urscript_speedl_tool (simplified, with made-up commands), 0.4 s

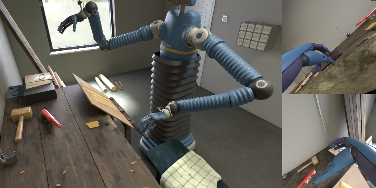R -506 227 1310, -30 64 -71, -89 8 44, 116, tips 15 -27 139, 23 111 142, 6 111 142, -11 112 137. L 31 727 854, -54 75 -40, 60 67 44, 36, tips 18 -50 143, 24 -101 143, 7 -101 144, -9 -24 72. Camera 1569, 0 48 88, 100 -1 0

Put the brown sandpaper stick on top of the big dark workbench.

right: speedl(in_tool([0.000, 0.000, 0.001, 0.00, 0.00, 0.00]), a=5)
right: rq_move(0)
right: set_thumb([0.000, 0.000, 0.000])
right: set_index([0.000, 0.000, 0.000])
right: set_middle([0.000, 0.000, 0.000])
right: set_ring([0.000, 0.000, 0.000])
left: speedl(in_tool([0.002, -0.190, 0.074, -0.59, 0.12, 0.14]), a=5)
left: rq_move(208)
left: set_thumb([0.000, 0.000, 0.000])
left: set_index([0.000, 0.000, 0.000])
left: set_middle([0.000, 0.000, 0.000])
left: set_ring([0.000, 0.000, 0.000])
